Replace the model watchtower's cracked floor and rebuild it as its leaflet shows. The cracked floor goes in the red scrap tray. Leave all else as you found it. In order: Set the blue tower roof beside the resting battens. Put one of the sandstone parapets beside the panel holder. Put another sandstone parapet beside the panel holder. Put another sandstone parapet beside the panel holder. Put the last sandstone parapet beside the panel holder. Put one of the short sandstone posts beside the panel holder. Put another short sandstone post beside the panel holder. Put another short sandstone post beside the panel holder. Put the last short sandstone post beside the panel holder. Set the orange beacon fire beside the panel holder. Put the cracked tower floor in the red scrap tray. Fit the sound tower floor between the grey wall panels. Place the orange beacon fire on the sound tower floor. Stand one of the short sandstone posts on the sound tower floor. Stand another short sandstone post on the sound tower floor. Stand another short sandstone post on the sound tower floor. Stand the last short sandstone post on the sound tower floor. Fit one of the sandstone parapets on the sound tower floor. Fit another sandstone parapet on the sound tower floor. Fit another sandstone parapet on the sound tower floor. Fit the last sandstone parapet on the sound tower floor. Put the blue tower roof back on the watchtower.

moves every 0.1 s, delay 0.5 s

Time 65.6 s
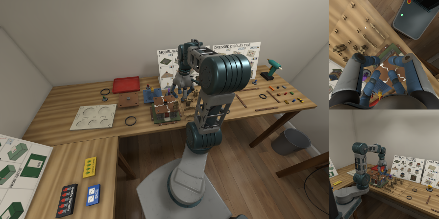C550 R524630388501600501401501483038t500471657i529500658m500529657r472500657e537548319

hold
hold
hold
R501507500
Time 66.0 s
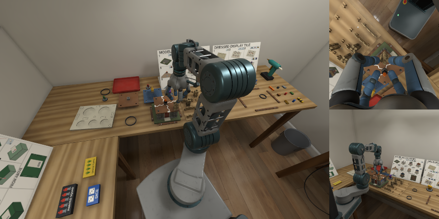C550 R518629382501600500401501483038t500471657i529500658m500529657r472500657e537548313

R501515500500500501500t500504500i495500500m500496500r504500500
R501522500
R500524500i495500500m500496500
R500520500t500504501i495500500m500496501r504500501
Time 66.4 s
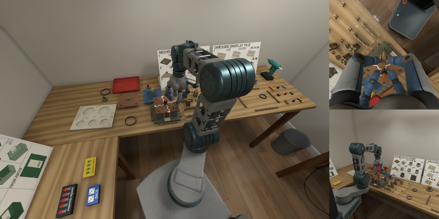C550 R518629381500600500401500483038t500471657i529500658m500529657r472500657e537548314

R500514500i495500500m500496501r504500501
Rt500504500i495500500m500495500r504500500
R500502500t500506500i495500500m500494500r506500500
R500500500i500500499m500499500r501500500
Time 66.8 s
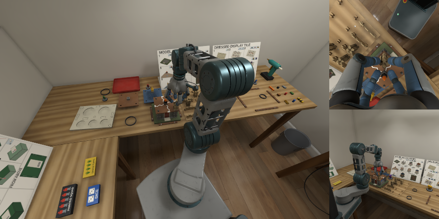C550 R518635381499600500401499483033t500474657i525500658m500526657r474500657e537548315

Rt500502499i495500498m500495498r505500498
Rt500506496i487500494m500487494r512500494
Rt500510494i482500491m500482490r518500491
R500499500t500508496i486500493m500486493r514500493
